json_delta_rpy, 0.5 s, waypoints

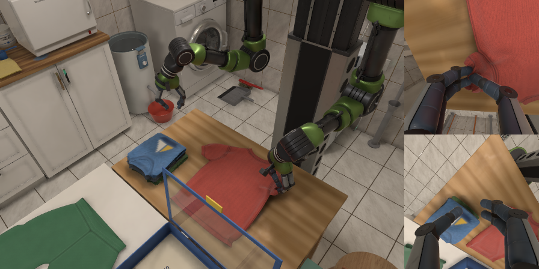R 390 -338 177, -5 3 -100, -78 62 5, 32, tips 0 -25 146, 12 24 146, -12 24 146. L 368 162 59, 6 19 -98, -29 -94 -20, 0, tips 0 4 140, 12 -7 144, -12 -6 144. Base. Camera 955 408 909, -49 -52 -70, -68 73 -5

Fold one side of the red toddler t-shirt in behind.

{"right": {"position": {"x": 0.0, "y": 0.0, "z": 0.1}, "thumb": {"thumb_x": 0.0, "thumb_y": -0.1, "thumb_z": 0.0}, "index": {"index_x": 0.0, "index_y": 0.1, "index_z": -0.1}, "middle": {"middle_x": 0.0, "middle_y": 0.1, "middle_z": -0.1}}, "left": {"position": {"x": 0.8, "y": -31.3, "z": 24.4}, "rotation": {"roll": 9.4, "pitch": -3.1, "yaw": 8.3}, "thumb": {"thumb_x": 0.0, "thumb_y": -18.0, "thumb_z": -11.0}, "index": {"index_x": 0.0, "index_y": 16.2, "index_z": -8.1}, "middle": {"middle_x": 0.0, "middle_y": 17.7, "middle_z": -9.1}}, "base": {"forward": 0.2, "left": 0.1, "turn_left": 0.0}}
